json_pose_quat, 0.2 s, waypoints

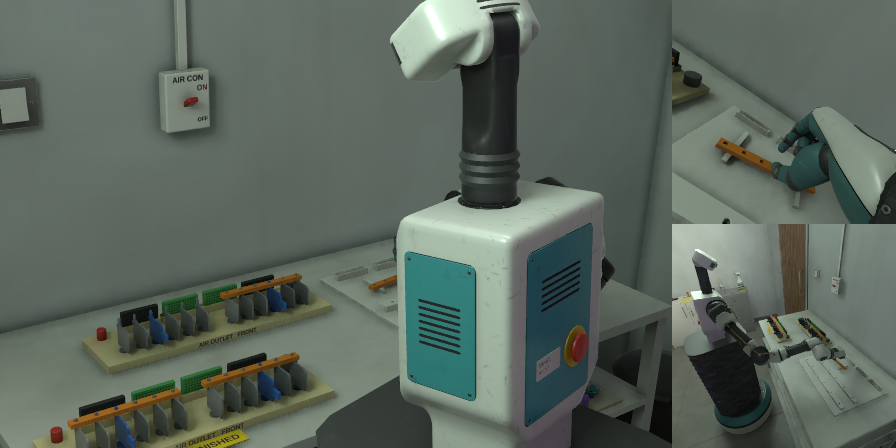R 570 -592 57, 38 10 -92, 92 -11 37, 6, tips 15 31 124, 15 62 125, 6 43 74, -10 40 66, -21 39 60. Base. Camera -525 884 822, 61 -71 -35, -75 -66 2
{"arm": {"position": [0.570, -0.592, 0.057], "rotation": [0.092, 0.723, 0.662, 0.177], "gripper": 0.006, "thumb": [0.015, 0.031, 0.124], "index": [0.015, 0.062, 0.125], "middle": [0.006, 0.043, 0.074], "ring": [-0.010, 0.040, 0.066], "little": [-0.021, 0.039, 0.060]}, "base": [0.000, 0.000, 0.000]}

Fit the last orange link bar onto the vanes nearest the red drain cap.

{"arm": {"position": [0.579, -0.593, 0.054], "rotation": [0.003, 0.742, 0.670, 0.007], "thumb": [0.015, 0.032, 0.124], "little": [-0.021, 0.040, 0.059]}}
